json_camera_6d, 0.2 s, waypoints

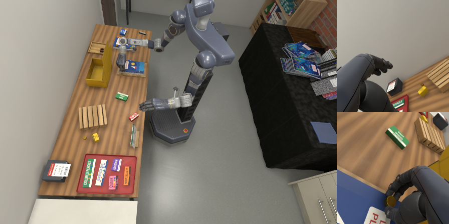R -397 -384 1667, -14 52 84, -9 84 -53, 13, tips 12 33 124, 24 61 125, 6 61 124, -10 40 60, -21 40 55. L -122 -22 1167, -68 43 59, 72 29 63, 96, tips 15 12 123, 21 -106 124, 4 -106 125, -13 -107 122, -28 -104 102. Base. Camera 1322, 14 -51 -85
{"right": {"position": [-0.397, -0.384, 1.667], "rotation": [0.986, 0.150, 0.067, -0.092, 0.842, -0.531], "gripper": 0.013, "thumb": [0.012, 0.033, 0.124], "index": [0.024, 0.061, 0.125], "middle": [0.006, 0.061, 0.124], "ring": [-0.010, 0.040, 0.060], "little": [-0.021, 0.040, 0.055]}, "left": {"position": [-0.122, -0.022, 1.167], "rotation": [-0.102, -0.856, 0.507, 0.724, 0.285, 0.628], "gripper": 0.096, "thumb": [0.015, 0.012, 0.123], "index": [0.021, -0.106, 0.124], "middle": [0.004, -0.106, 0.125], "ring": [-0.013, -0.107, 0.122], "little": [-0.028, -0.104, 0.102]}, "base": [0.000, 0.000, 0.000]}

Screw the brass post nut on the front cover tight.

{"right": {"position": [-0.398, -0.380, 1.667], "rotation": [0.576, 0.734, -0.360, -0.806, 0.436, -0.401], "gripper": 0.000, "thumb": [0.017, 0.047, 0.120], "index": [0.022, 0.056, 0.123], "middle": [0.006, 0.056, 0.123], "ring": [-0.010, 0.041, 0.057], "little": [-0.021, 0.041, 0.053]}, "left": {"position": [-0.122, -0.021, 1.167], "rotation": [-0.090, -0.858, 0.505, 0.721, 0.294, 0.627], "gripper": 0.096, "thumb": [0.015, 0.012, 0.123], "index": [0.021, -0.106, 0.124], "middle": [0.004, -0.106, 0.125], "ring": [-0.013, -0.107, 0.122], "little": [-0.028, -0.104, 0.102]}, "base": [0.000, 0.000, 0.000]}
